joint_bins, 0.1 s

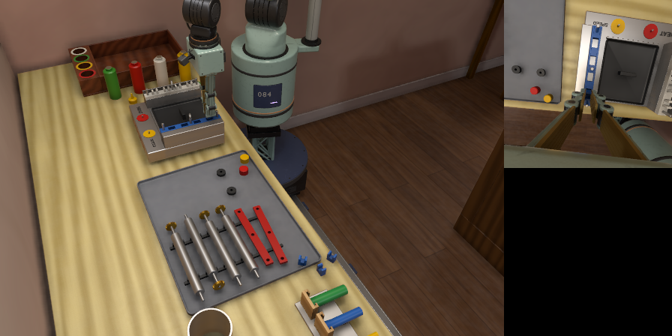R joints 28 21 131 0 28 45, 503 -256 142, 0 0 -100, -96 -29 0, 13. Torso joints 34. Base. Camera 1701 -249 980, -73 8 -68, 11 99 0

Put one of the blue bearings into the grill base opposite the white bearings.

128 129 128 128 127 126 1 128 128 128 128
